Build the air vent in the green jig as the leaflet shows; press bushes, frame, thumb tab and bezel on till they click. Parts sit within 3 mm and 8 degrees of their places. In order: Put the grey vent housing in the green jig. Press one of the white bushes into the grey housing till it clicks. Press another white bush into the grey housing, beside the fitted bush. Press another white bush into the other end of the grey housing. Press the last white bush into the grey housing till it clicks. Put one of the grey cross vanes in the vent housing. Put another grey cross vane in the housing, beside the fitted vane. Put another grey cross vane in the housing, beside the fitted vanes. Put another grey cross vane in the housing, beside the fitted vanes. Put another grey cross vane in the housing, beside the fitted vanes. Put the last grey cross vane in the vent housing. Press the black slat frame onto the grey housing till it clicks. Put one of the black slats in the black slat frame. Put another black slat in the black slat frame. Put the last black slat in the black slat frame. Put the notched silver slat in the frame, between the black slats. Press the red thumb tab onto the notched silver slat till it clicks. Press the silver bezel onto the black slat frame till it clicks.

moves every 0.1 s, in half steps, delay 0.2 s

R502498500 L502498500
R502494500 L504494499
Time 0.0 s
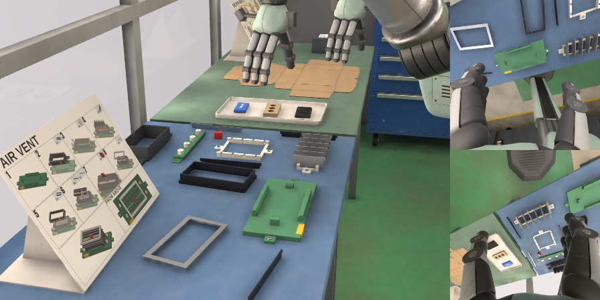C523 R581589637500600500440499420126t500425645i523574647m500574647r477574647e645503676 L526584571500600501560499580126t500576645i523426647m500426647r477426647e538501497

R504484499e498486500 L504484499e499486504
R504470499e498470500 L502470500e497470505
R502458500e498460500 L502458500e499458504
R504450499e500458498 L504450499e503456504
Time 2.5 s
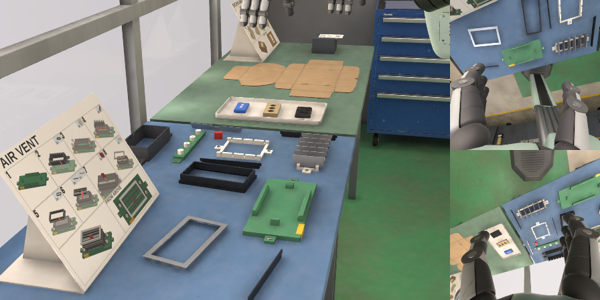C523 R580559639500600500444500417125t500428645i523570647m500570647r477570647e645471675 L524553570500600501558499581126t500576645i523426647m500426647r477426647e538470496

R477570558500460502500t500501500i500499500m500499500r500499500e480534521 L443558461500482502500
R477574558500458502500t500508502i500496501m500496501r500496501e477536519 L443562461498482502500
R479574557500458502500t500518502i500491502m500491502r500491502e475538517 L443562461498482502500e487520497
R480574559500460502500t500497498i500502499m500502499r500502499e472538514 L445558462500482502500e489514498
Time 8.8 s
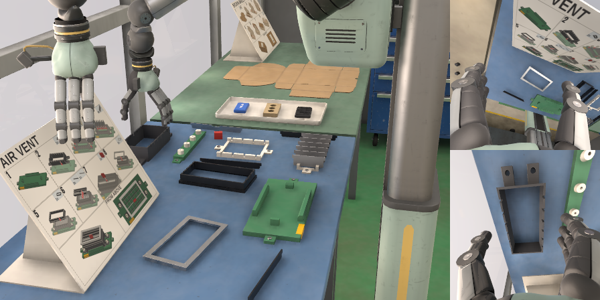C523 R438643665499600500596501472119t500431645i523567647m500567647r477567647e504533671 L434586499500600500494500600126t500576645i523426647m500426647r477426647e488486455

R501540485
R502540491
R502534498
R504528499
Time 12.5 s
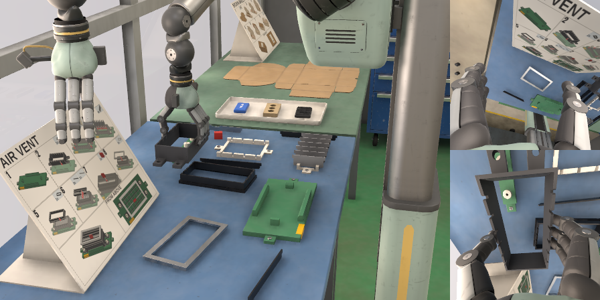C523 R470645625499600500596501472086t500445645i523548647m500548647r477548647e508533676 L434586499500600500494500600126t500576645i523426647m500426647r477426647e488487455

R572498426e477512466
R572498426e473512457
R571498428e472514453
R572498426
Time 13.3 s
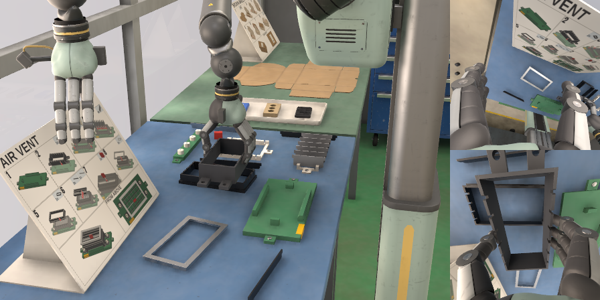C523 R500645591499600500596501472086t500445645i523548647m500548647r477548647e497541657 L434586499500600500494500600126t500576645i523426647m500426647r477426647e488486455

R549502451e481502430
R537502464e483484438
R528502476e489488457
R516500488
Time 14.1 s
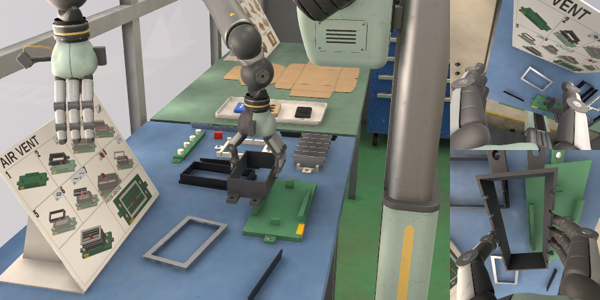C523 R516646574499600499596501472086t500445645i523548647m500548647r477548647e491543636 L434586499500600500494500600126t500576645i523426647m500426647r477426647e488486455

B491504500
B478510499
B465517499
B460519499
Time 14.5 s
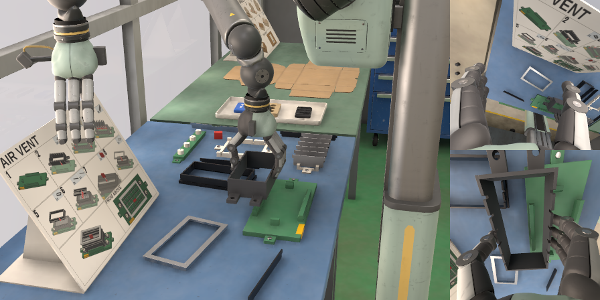C523 R516646573499600499596500472086t500445645i523548647m500548647r477548647e492543635 L434586499500600500494500600126t500576645i523426647m500426647r477426647e489486454

B463517500
B475512500
hold
hold
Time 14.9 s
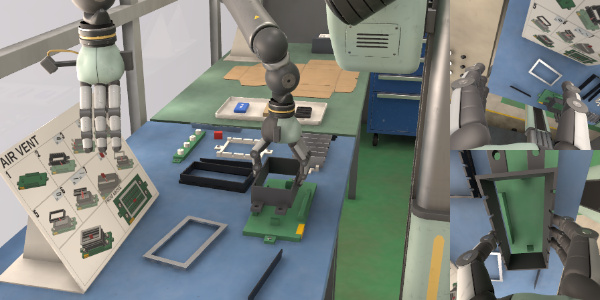C523 R531645561499600499596501472086t500445645i523548647m500548647r477548647e505543623 L450585486500600500494500600126t500576645i523426647m500426647r477426647e503487442

hold
hold
hold
hold
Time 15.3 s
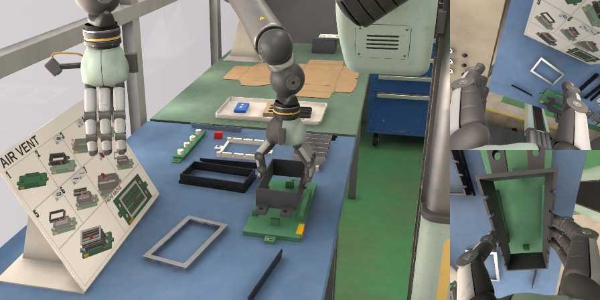C523 R531646561499600499596500472086t500445645i523548647m500548647r477548647e507543623 L449586487500600500494500600126t500576645i523426647m500426647r477426647e503486442

hold
hold
hold
hold
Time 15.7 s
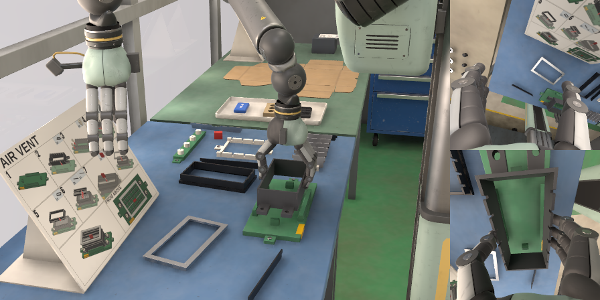C523 R532646559499600499596501472086t500445645i523548647m500548647r477548647e507543621 L451586484500600500494500600126t500576645i523426647m500426647r477426647e504487441

R499506504
R501514504
R501516504
R501514504
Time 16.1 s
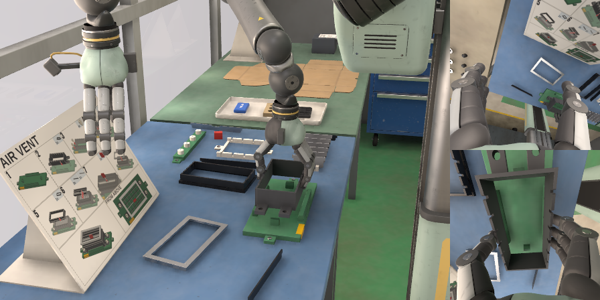C523 R531647561499600499596500472086t500445645i523548647m500548647r477548647e507543622 L449586486500600500494500600126t500576645i523426647m500426647r477426647e504486441

R499510504
hold
hold
hold
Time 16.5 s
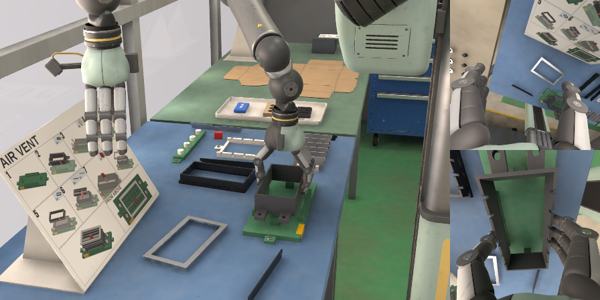C523 R531650561499600499596501472086t500445645i523548647m500548647r477548647e508546623 L450586485500600500494500600126t500576645i523426647m500426647r477426647e504486441

hold
hold
R504498501
R504498499
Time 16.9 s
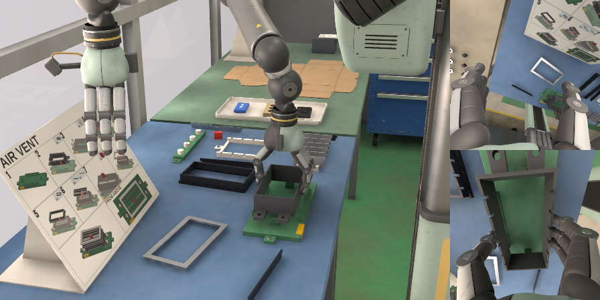C523 R530650561499600499596501472086t500445645i523548647m500548647r477548647e508546623 L450586485500600500494500600126t500576645i523426647m500426647r477426647e504486441

R504498499502500500500
R502498502
hold
hold
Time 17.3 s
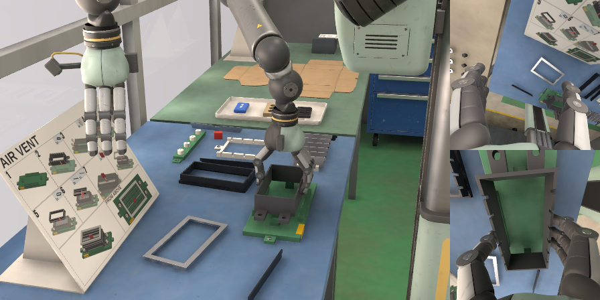C523 R531650561499600500596501472086t500445645i523548647m500548647r477548647e508546622 L450586485500600500494500600126t500576645i523426647m500426647r477426647e504486441

R504498501
R504500501498498500500
R504504501
R502506502500500500500
R502508502
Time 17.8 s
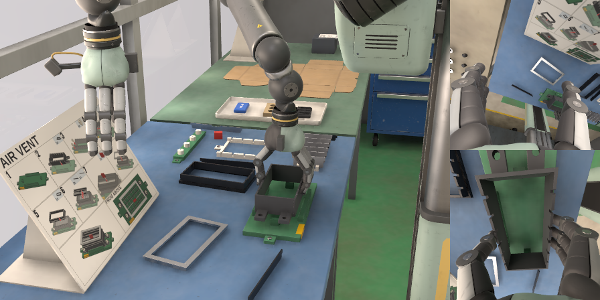C523 R531650561499600500596500472086t500445645i523548647m500548647r477548647e508546623 L450586485500600500494500600126t500576645i523426647m500426647r477426647e504486441

R502512502
R502516500
R502516502
R502510502
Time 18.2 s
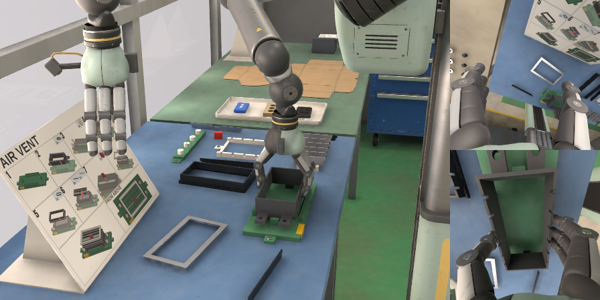C523 R531652561500600500596500473086t500445645i523548647m500548647r477548647e508548623 L450586485500600500494500600126t500576645i523426647m500426647r477426647e504486441

R502506502
hold
R502500502
hold
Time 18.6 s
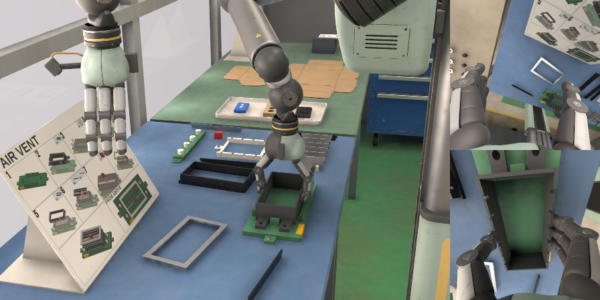C523 R531655561500600500596500472086t500445645i523548647m500548647r477548647e508550622 L450586485500600500494500600126t500576645i523426647m500426647r477426647e504486441

hold
R500502502t500521500i500489500m500489500r500489500
Rt500501500i500500501m500500501r500500501
R502504502t500499500i500501500m500501500r500501500
hold
R502502502t500499500
R502498502i500501500m500501500r500501500
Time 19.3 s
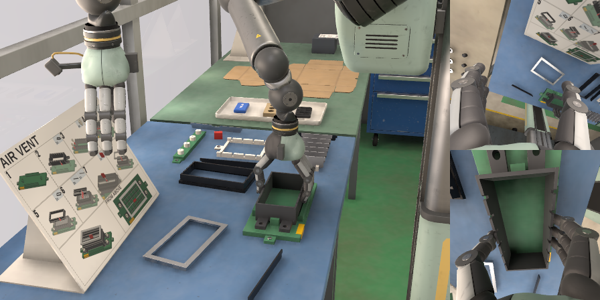C523 R531656561500600500596500473089t500443645i523550647m500550647r477550647e509550622 L450586485500600500494500600126t500576645i523426647m500426647r477426647e504486441

R502496502t500496500i500505500m500504500r500504500
R502494502t500494500i500509500m500509500r500509500
R502486502t500493500i500510500m500511500r500510500
R502476502i500508500r500509500
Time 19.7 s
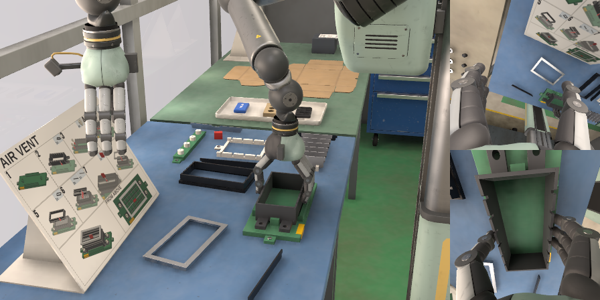C523 R531655561500600500596500473094t500441645i523553647m500553647r477553647e509550622 L450586485500600500494500600126t500576645i523426647m500426647r477426647e504486441

R502462500r500505500
R502450502t500499500
R500446502
R502448502e494458499
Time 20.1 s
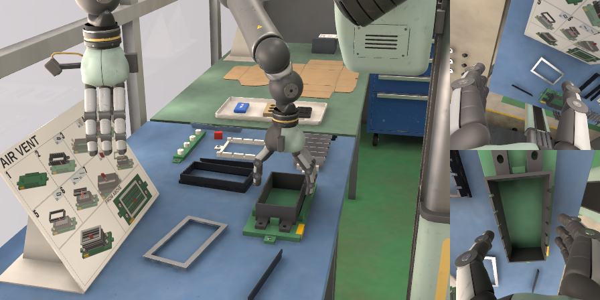C523 R531649561499600500596500472109t500435645i523562647m500562647r477563647e508547623 L450586485500600500494500600126t500576645i523426647m500426647r477426647e504486441

R502458502e493456497
R502470502e495462497
R504484501e498480498
Re498494502
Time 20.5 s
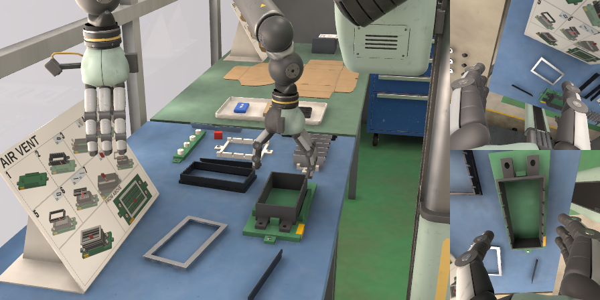C523 R531639561499600499596501472110t500435645i523562647m500562647r477563647e506538623 L450586485500600500494500600126t500576645i523426647m500426647r477426647e504486441

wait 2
R502500502
hold
R502500502
hold
